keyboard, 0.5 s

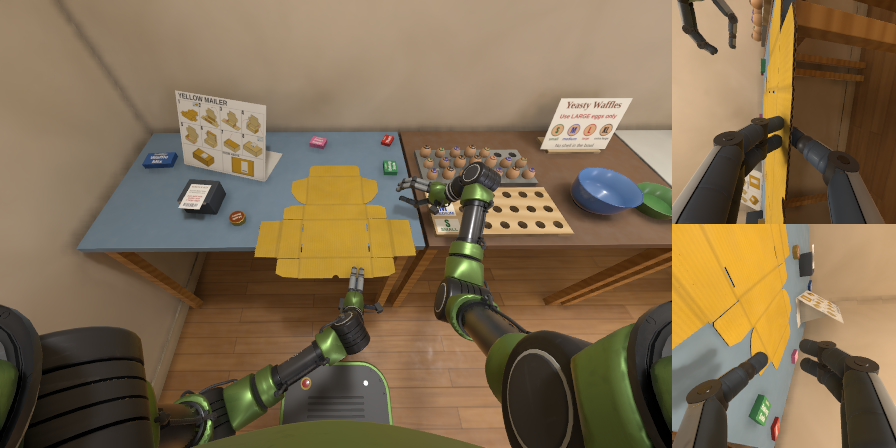R 226 629 565, -86 34 38, -32 -94 11, 34, tips 0 -26 146, 12 25 147, -12 25 147. L 69 751 327, 16 21 97, -3 98 -20, 0, tips 0 9 146, 12 -8 148, -12 -8 148. Base. Camera 1574, 0 82 57, 100 0 0

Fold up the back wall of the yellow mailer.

R> a3 f56 w29 k12 e1 j11 L> a2 r38 w4 k1 x1 thumb 0 -24 -17 index 0 19 -13 middle 0 19 -13
